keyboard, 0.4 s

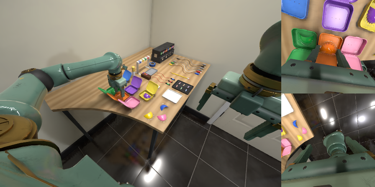R 226 242 144, 0 100 0, 68 0 -74, 110. L -131 428 440, 0 100 0, 74 0 -67, 53. Camera 479, 0 70 71, 100 0 0

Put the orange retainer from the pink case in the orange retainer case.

L> d4 w1 x3
